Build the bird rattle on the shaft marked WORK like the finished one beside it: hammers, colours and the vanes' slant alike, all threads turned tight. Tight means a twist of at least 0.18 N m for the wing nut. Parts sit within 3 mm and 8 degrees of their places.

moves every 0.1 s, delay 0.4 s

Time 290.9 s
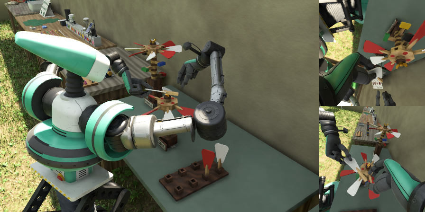C529 R515623527459591490476500597024t515527624i524567625m506567625r490540566l478539560e535613435 L479635536598519495519414548000t515461624i523447625m507446625r490458556l478458551e355613570

B499504536
B499503526
B499502517
hold
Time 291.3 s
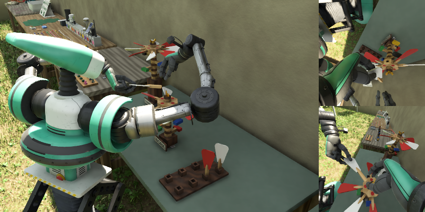C529 R499623544461591484461500592024t515527624i524567625m506567625r490540566l478539560e534613453 L462635547598519510511414550000t515461624i523447625m507446625r490458556l478458551e338613563

hold
hold
hold
hold
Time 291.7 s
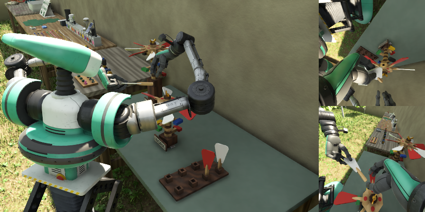C529 R490623552462591480454500589024t515527624i524567625m506567625r490540566l478539560e533613464 L453635551596519518507414551000t515461624i524447626m507446625r490457556l478458551e328613557

hold
L498515499499501497500
L496533499498502495500
L495548499
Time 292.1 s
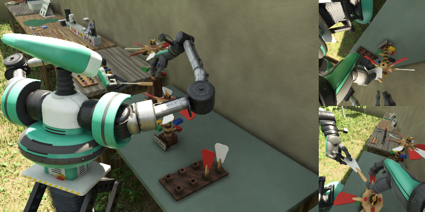C529 R490623552462591480454500589024t515527624i524567625m506567625r490540566l478539560e533613464 L453635551596519519507414551000t515461624i524447626m507446625r490457556l478458551e328613557

L497553499
L501546498501500502500
L504533499502500504500e508503505
L503517500
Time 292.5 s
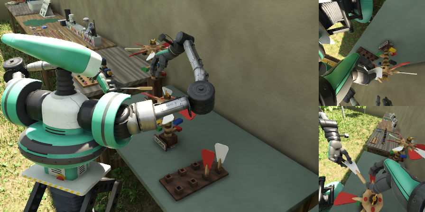C529 R490623552462591480454500589024t515527624i524567625m506567625r490540566l478539560e533613464 L452644551597515517504415552000t515461624i524447626m507446625r490457556l478458551e325617556

hold
L499500499500499501500
L500499500
hold
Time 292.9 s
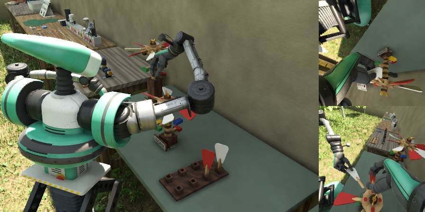C529 R490623552462591480454500589024t515527624i524567625m506567625r490540566l478539560e533613464 L453662551597517517507414551000t515461624i524447626m507446625r490457556l478458551e326623557

hold
L502499499
L504499498499499499500
L506500498
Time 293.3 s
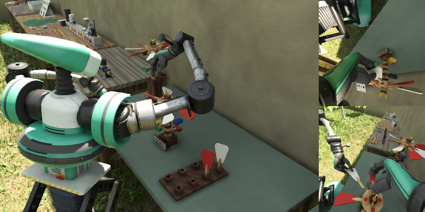C529 R490623552462591480454500589024t515527624i524567625m506567625r490540566l478539560e533613464 L453663551597518518507414550000t515461624i524447626m507446625r490457556l478458551e327623558

L506500499499499499500
L505500499499498499500
L505500498
L505500498500499499500
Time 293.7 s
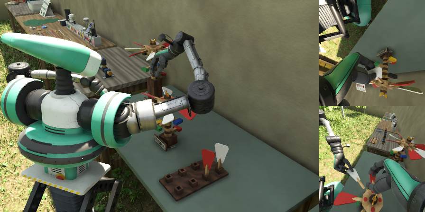C529 R490623552462591480454500589024t515527624i524567625m506567625r490540566l478539560e533613464 L454662550597518519506414551000t515461624i524447626m507446625r490457556l478458551e328623558

L505500499500499499500
L505500499
L506500499
L506499500
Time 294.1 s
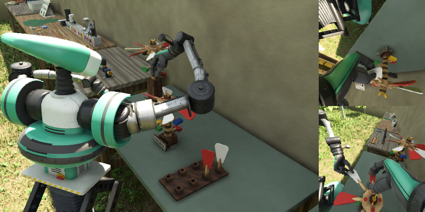C529 R490623552462591480454500589024t515527624i524567625m506567625r490540566l478539560e533613464 L457663550596517520504415552000t515461624i524447626m507446625r490457556l478458551e330623559

L505499500
L505499500
L506500500
L506500500
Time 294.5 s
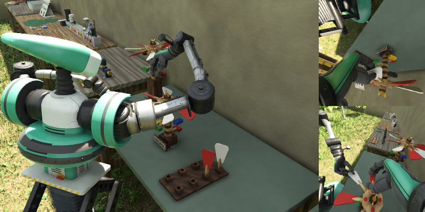C529 R490623552462591480454500589024t515527624i524567625m506567625r490540566l478539560e533613464 L459663550596516521503415552000t515461624i524447626m507446625r490457556l478458551e332623560

L505499500
L505499500
L506499500
L506500500
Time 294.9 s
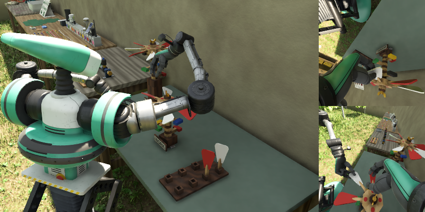C529 R490623552462591480454500589024t515527624i524567625m506567625r490540566l478539560e533613464 L461663550596517521503415552000t515461624i524447626m507446625r490457556l478458551e335623561

L505500500
L505499500
L506499500
L506499499
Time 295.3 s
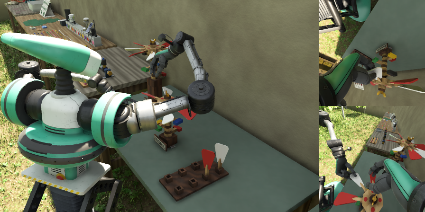C529 R490623552462591480454500589024t515527624i524567625m506567625r490540566l478539560e533613464 L464663550596516521503415552000t515461624i524447626m507446625r490457556l478458551e338622562

L506500499
L506499500e506496502
L500500500
hold
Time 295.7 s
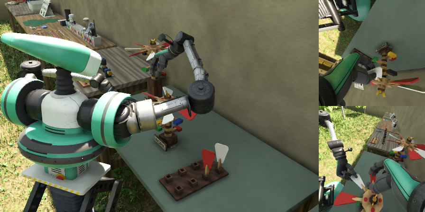C529 R490623552462591480454500589024t515527624i524567625m506567625r490540566l478539560e533613464 L466662550596517521503415552000t515461624i524447626m507446624r490457556l478458551e340622563

hold
hold
hold
hold
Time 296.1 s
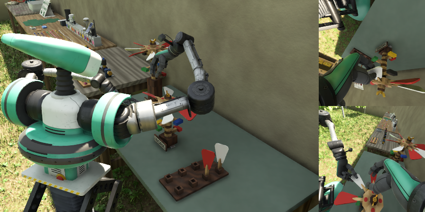C529 R490623552462591480454500589024t515527624i524567625m506567625r490540566l478539560e533613464 L467663550596516521503415552000t515461624i524447626m507446624r490457556l478458551e342622563

R497499499493499507500t500499500i500501500m500501500
R494499499486499513500 L499500500
R495498497481499518500
R497496494479499521500e497503514 Lt502491497i499505498m499504498
R502494491478499522500 Lt501497499i500502499m500501499e499504500
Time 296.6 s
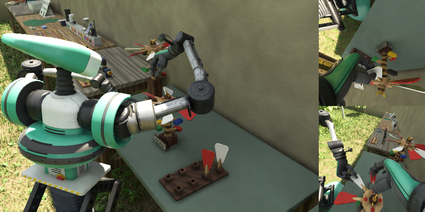C529 R490623551462590480453500589024t515527624i524567625m506567625r490540566l478539560e532613465 L467662550596516521503415552000t515461624i524447626m507446624r490457556l478458551e341622563

R507493488478499522500 L500498497t500501500i500499500m500499500
R512495486478501522500e502523502 L500495489t500501500i500499500m500499500
R515491485478502523500e503526496 L501486480t500502500i499498500m500498500
R518493481478502522500e504528491 L500484472t500502500i500497500m500498500
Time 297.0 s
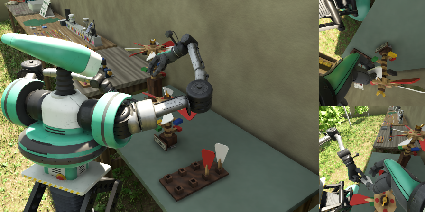C529 R487622550442571459451510587026t515527624i524567625m506568625r490540566l478539560e532615469 L467663550596517521503415552000t515461624i524447626m506446624r490457556l478458551e341621563

R519495479478502521500e505529487 L497483471498499501500t500506500i500493500m500494500r500501501l500501501
R520493479479503520500e503535481 L491473480495497503500t500509500i500489500m500491500r500502504
R520494479479504519500e500542480 L484465489492494505500r500501504l501502505
R523495477479505518500e497545477 L478458495488491507500m500495501r500501507l501501504
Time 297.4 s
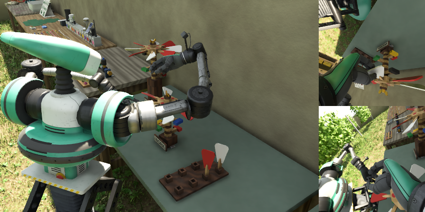C529 R491617543424532444447519583026t515527624i524567625m506568625r490540566l478539560e532622470 L467660546596516521503415552003t515463624i524445626m506444625r490457556l478458551e341620563

R525496475479506518500e494546474 L473454496485489509500l501502504
R529496472478507517500e490544470 L471453497482486511500r500501505l501502503
R533497469477508517500e487540467 L470455499480483513500r500500502l501501503
R537499466476509516500e485534463 L471460500479481514500r500500502
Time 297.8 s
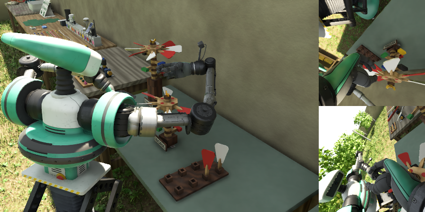C529 R499613534418489444444526578026t515527624i524567625m506568625r490540566l478539560e533637463 L463649537595522524504419558020t515471624i524436626m506436624r490459559l478460553e340614562

R541501463475510515500e486526460 L472467500479480514500
R544503461476510512500e485521465 L474474502479479514500l500499501
R545506461478510507500e485520479 L476479504480478514500
R546510462482511503500e488516490 L478483505481477514500
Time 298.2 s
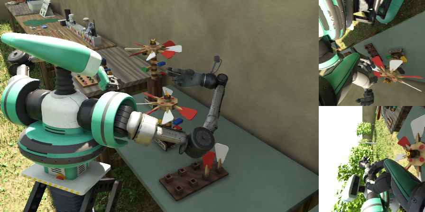C529 R511610523420452463444536575026t515527624i524567625m506568625r490540566l478539560e529655450 L450631536583544534502436577024t515472624i524434626m507434626r490460565l479462558e334606558

R546516462485511499500e495504489 L479489506482476513500
R545521463489510494500 L480493508483476512500
R542524464493510490500 L480496509483475512500
R538529467497510487500e507474477 L482499509484475511500
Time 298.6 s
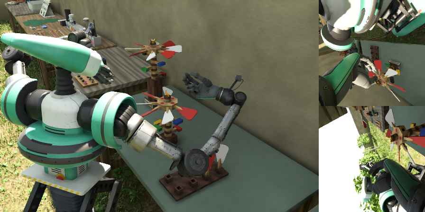C529 R532611505428431501449554567026t515527624i524567625m506568625r490540566l478539560e521667434 L436620537556573538485463592024t515473624i524434626m506434626r490460566l479461559e331598554

R533533470501510484500e508460465 L483502510485476510500
R529536471505510481500e505459467 L484505511486476509500
R525540472509510478500e501475480 L484508513486474509500
R520545473512511476500e496496488 L484511515486473508500
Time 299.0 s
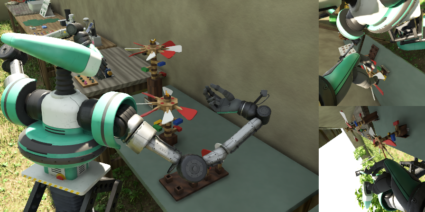C529 R548619491425437521463566565026t515527624i524567625m506568625r490540566l478539560e522663430 L428618540531589534461479590024t515473624i524434626m506434626r490460566l479461559e329597552

R514549476514511475500e490512491 L485514517486473507500
R508552479516511476500e486522491 L485516519486472506500
R502553484518511477500e482526490 L486519521486472505500
R497555489518511478500e479529491 L487522524486472503500
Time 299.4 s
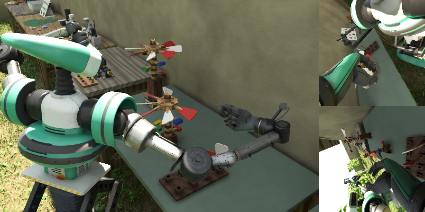C529 R560636478415457532492569572026t515527624i524567625m506568625r490540566l478539560e523649418 L420620544507598520433490573024t515473624i524434626m506434626r490460566l479461559e325598550

R493556495518510479500e477531495 L488525528486472502500
R490557500518510481500e476533500 L488530531486472501500
R488556504517509483500 L491533536486472499500
R487550505514508485500 L494535541487473498500
